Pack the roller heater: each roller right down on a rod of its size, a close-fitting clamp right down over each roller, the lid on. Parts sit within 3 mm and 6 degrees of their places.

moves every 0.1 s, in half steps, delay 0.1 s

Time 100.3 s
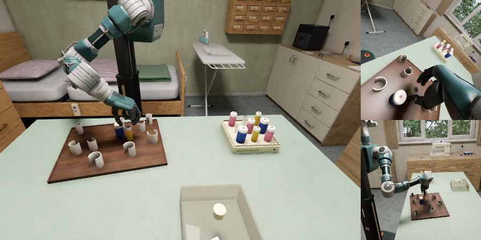C533 R449598400499600500594501533031t515524625i524570625m506570625r490540566l479539559e383555457

R502500502
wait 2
R502508502
R502520502500498502500
R502526502
R502526502
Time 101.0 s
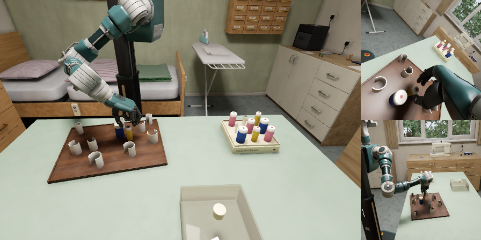C533 R449600400499600500594501533031t515524625i524570625m506570625r490540566l479539559e383556457

R502522502
R502514502
R502506502
hold
R502500500
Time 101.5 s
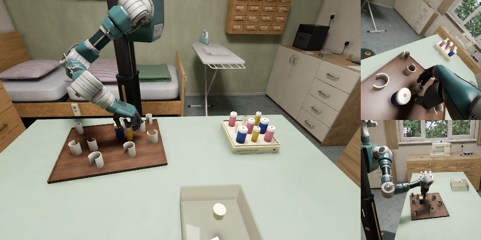C533 R448605400498600500594502534031t515524625i524570625m506570625r490540566l479539559e384557457

Rt500505500i500495500m500496500
Rm500495500
Rt500505500i500494500m500495500
Rt500505500i500494500m500495500
Rt500505500m500495500
Rt500502499i500498499m500499499
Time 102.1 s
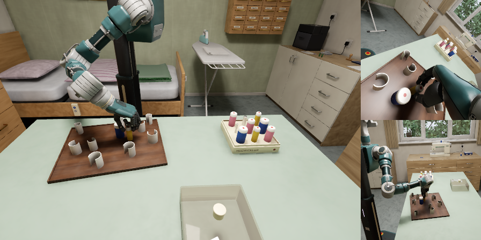C533 R448605400498600500594502534019t515529625i524563626m506564625r490540566l479539559e384557457

Rt501506498i499497499m500498499r500500498l500500499
Rt501510497i499496498m500497498r500500497l501500497
R504490502500502500500r500500497
R504468502500504500500i499494499m500496499r500500497l501501497
R512442503500508500500i499494499r500500497
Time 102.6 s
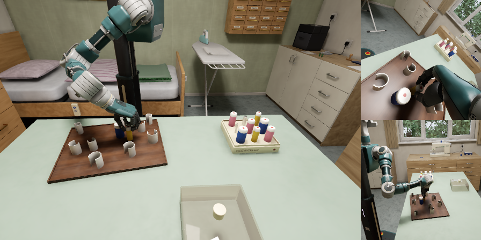C533 R449604400498600500594501533016t515532624i524562625m506562625r490540563l479540557e384557457

R528422501500516500500t501509498r500500497l500500498
R550418502500522500500i499494498m499496498r500500497l500500498
R572428505500526500500t501510497l500500498
R592444505500526500500r500501497l500501498
R604460505500526500500
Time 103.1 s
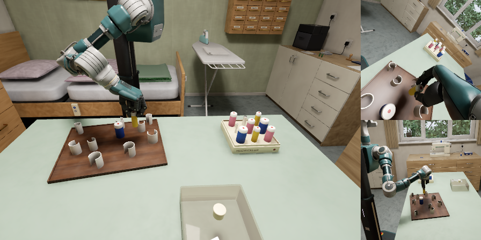C533 R458586401499600500598501519015t515531624i524561625m506562625r490540559l479540554e384555453

R610472503500526498500
R612484506500526498500r500501499l500501498
R612490506500526498500
R614496506498526500500
R614498506498526500500t500510497r499502499
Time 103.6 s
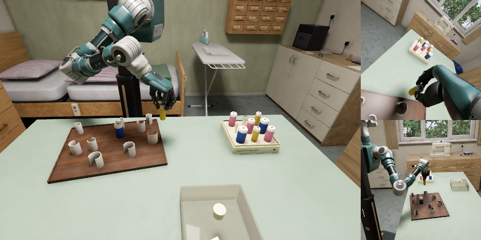C533 R486580402499600500600501495015t515532624i524561625m506562624r490541557l478542551e395558438

R614500506498526498500
R612500506500526498500e586510442
R612500506500526498500e593508447
R612500508500526498500e601504452
R612500508498526500500e608504459
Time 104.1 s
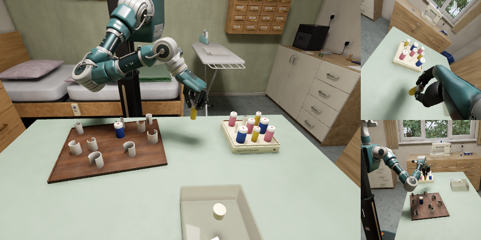C533 R516580403499600500596501472015t515532624i524561625m506562625r490543556l478542551e416559421

R612500508498526500500e614510472
R612500508500526498500e618516488
R606500507500524498500e616520504
R592500507500520500500
R578498507500516500500
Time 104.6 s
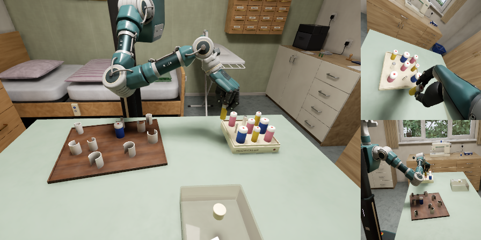C533 R545580404499600499587501451015t514532624i524561625m506562625r490543556l478542551e447561415

R560498507498514498500
R541498507
R520500504500504500500
hold
hold
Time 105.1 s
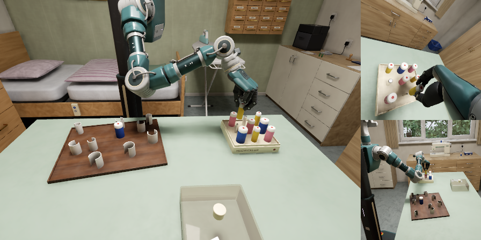C533 R559580405499600499582501442015t514532624i524561625m506562625r490543556l478542551e463563418

hold
hold
hold
R496498503
hold
R496498503
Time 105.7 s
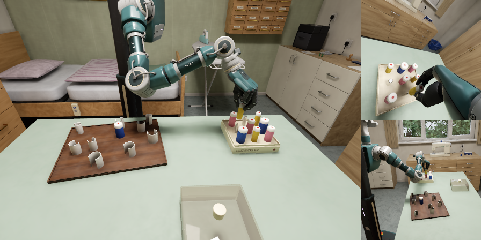C533 R558580405499600499581501442015t514532624i524561625m506562625r490543556l478542551e463563418

hold
hold
R500512504
R501524506
R501528506
R500524504
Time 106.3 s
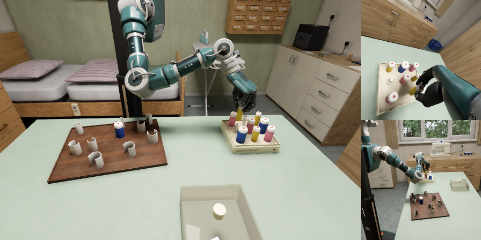C533 R558583406499600499581501442015t514532624i524561625m506562625r490543556l478542551e462564419

R498520504i499493497m501496499
R498520504
R500524502
R500532502
R498538502
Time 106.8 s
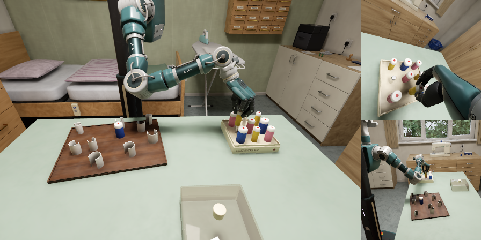C533 R559589406499600499581501442015t514532624i524561625m507562625r490543556l478542551e460566421

R496540502
R498532502
R498522502
R498512502
Rt502510498i499494499
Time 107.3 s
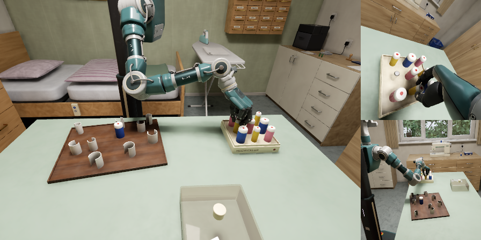C533 R558598406499600499581501442015t514532624i524561625m507562625r490543556l478542551e458568423

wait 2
Rt502508498i499495499m500497499
Rt500503499i500499499m500499499
Rt500499500i500501500m500501500
Rt500499500i500502500m500501500
Rt500498500i500502500m500502500
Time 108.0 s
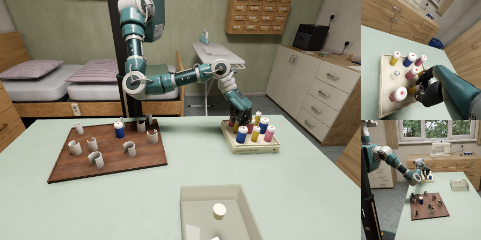C533 R558599406499600499581501442017t515530624i524562625m507563625r490543556l478542551e458569423

Rt500498500i500502500m500503500
Rt500497500i500502500m500503500
Rt500498500i500503500r500498502l500499502
Rr500499504l500499503
Ri499502500r501497504l501498506
R500494502r500499506l501499504
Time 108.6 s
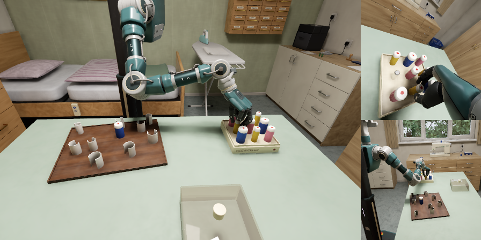C533 R558599406499600499581501442024t514527624i524566625m507566625r490542559l478541553e458569423

R496476503r500500504
R486458502t501497500i500502500m499503500r500500504l500500502
R453456502t501492500i500508500m499508500
R421466502t500491500i500508500m500509500r500500502l500500502
R399480502i500506500r500500502
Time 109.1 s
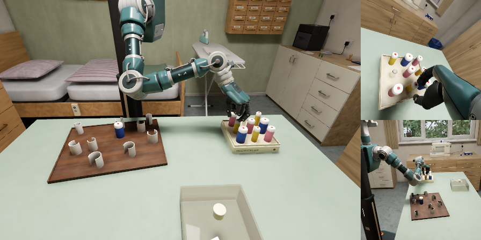C533 R552592406499600499582500442034t515522624i524572625m506572625r490540565l478540558e455567421

R393488501500500500500t500497500r500500501
R393494503l501499501
R393498503
R393500501
R391500501
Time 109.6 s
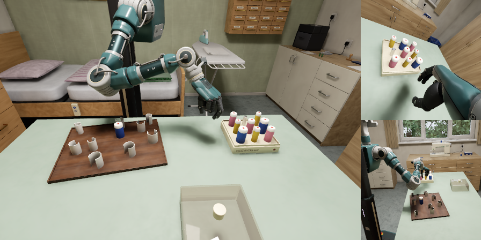C533 R525589406500600499582500442043t515518624i524575625m507576625r490540566l479539559e427563419

R391500503
R391500503
R393500503
R393500501
R395500501
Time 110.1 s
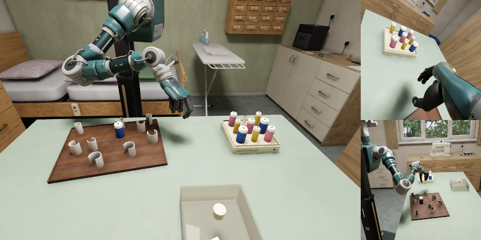C533 R497589406500600500582500442043t515518624i524575625m507576625r490540566l479539559e399558433

R395502501e422474593
R395504503e444498614
R395504503e468518627
R395506503500500502500e489526628
R397510504e491510610
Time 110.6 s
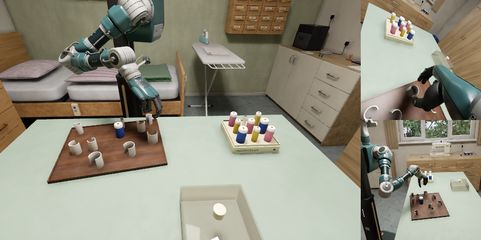C533 R468589405500600500582500442043t515518624i524575625m507576625r490540566l479539559e382555461

R401514504e481482586
R403516502e477468570
R413518502e495488560
R429522501e508504549
R453526502
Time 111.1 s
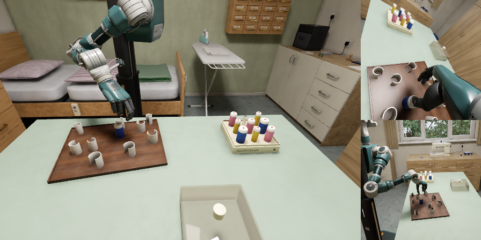C533 R443593405500600500582500442043t515518624i524575625m507576625r490540566l479539559e378553485

R472528501
R488520501
hold
hold
hold
hold
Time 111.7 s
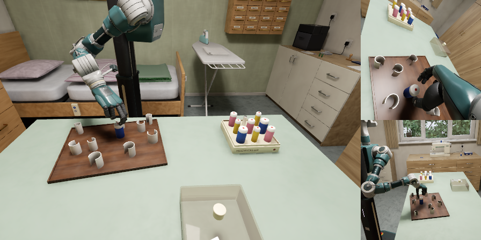C533 R437598405499600500582500442043t515518624i524575625m507576625r490540566l479539559e379554490

hold
R506500501
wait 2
R502498500
hold
R502500500
R502510502
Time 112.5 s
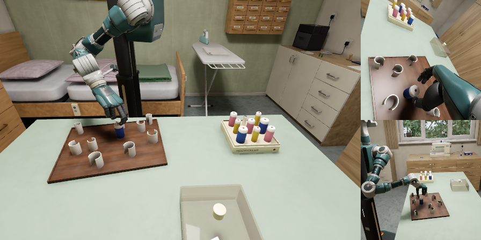C533 R438598405499600500582501442043t515518624i524575625m507576625r490540566l479539559e379554490

R502522500
R502528500
R502528500
R502522502
R502514502
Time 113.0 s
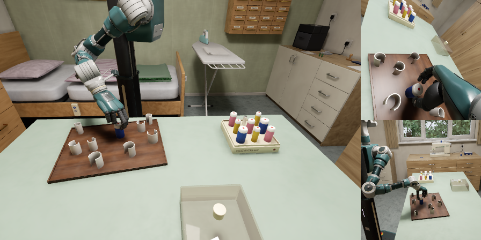C533 R438604405499600500582501442043t515518624i524575625m507576625r490540566l479539559e381556490

R502506500
R502502500
hold
Rt500503500i500498500m500498500
Rt500508500i500492500m500493500
Rt500505500i500495500m500490500
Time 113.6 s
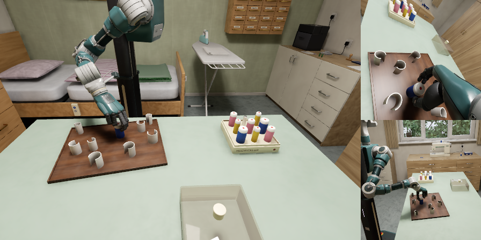C533 R437605405499600500582501442041t515519624i524574625m507575625r490540566l479539559e381556491

Rt500505500i500495500m500496500
Rt500504500i500495500m500496500
Rt500502500i500498500m500499500
Rt500506498i500497499m500497499r500500498l500500499
Rt501508498i499497499r500500497l500500497
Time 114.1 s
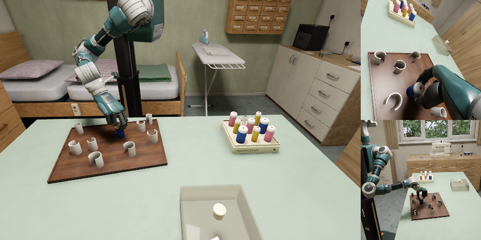C533 R437605405499600500582501442030t515524625i524568626m507568625r490540566l479539559e381556491

R502498502t501510498i499495499m499495499l501500497
R504478502r500500497
R506454501i500494499r500500497l501501498
R516430500m500496499l500500498e487488478
R528414499r500500497l500500498e504510470
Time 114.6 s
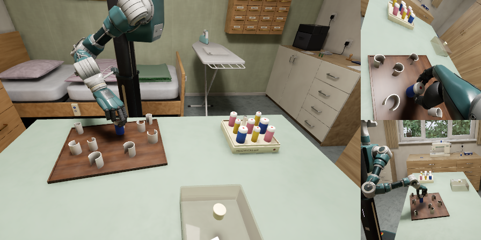C533 R438599405499600500582501442028t515525624i524568626m506567625r490540561l479540555e380555490

R551414498l500500498e512522451
R571426497t501510498r500501497l500501498e509518429
R588444493m500496499l500501498e511514411
R598460492i499494498m500495498e520518400
R606474493r499501498l500501499e533522397
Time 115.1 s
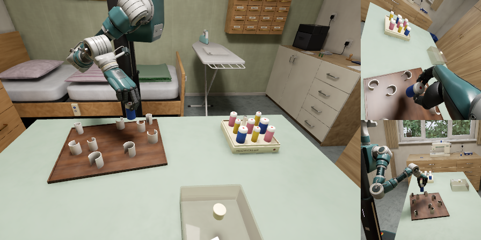C533 R454580404499600500582501442027t515525624i524568626m506567625r490541558l479540552e381558476

R609486495t501511497l500501499e545524397
R609492495e554524400
R609496495i499494499r500502499e562520405
R609498497t501512498
R611498501i498493499
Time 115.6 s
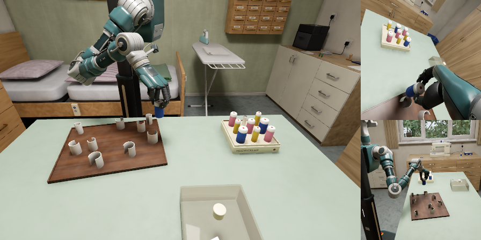C533 R483577402499600500582501442027t515525624i524568625m506566625r490542556l478541551e394564449

R610500505
R608498509
R607498513
R607498515
R606498519
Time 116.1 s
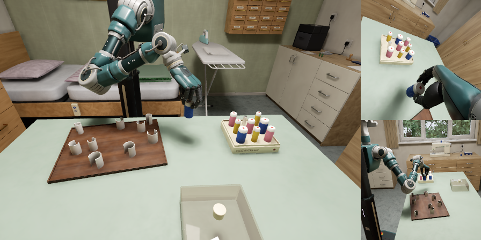C533 R511578404498600499582501442027t515525624i523568626m506566625r490543556l478541551e415565428

R606498523e592492453
R606498527e595494463
R603498529
R603496533
R603496535
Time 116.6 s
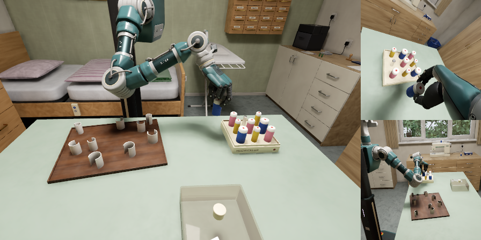C533 R539578409498600499581501442027t515525624i523568626m506566625r490543556l478541551e442563417

R601498534
R597498534
R587498531
R575498527
R558498521
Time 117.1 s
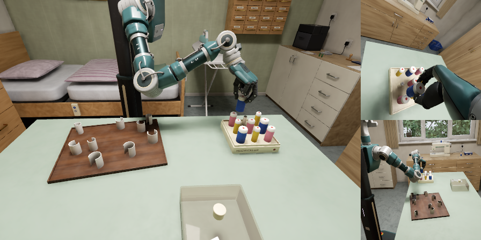C533 R564578417498600499581501442027t515525624i523568626m506566625r490543556l478541551e469565422

R544498517
R525498509
R507498505
hold
hold
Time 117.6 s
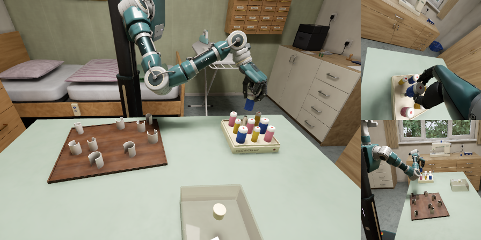C533 R572578420498600499581501442027t515525624i523568626m506566625r490543556l478541551e478564425

R498498504500500498500
Rt500512497
R498506502
R498524504
R496538503
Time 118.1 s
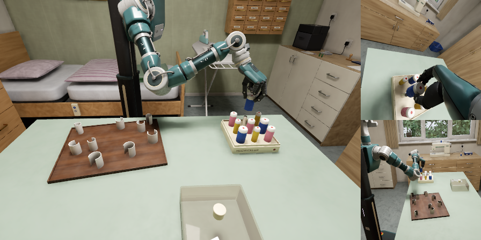C533 R572579420499600499581500442027t514525624i523568626m506566625r490543556l478541551e478565425

R496538503
R498530504
R498524504
R498522502
R498528502
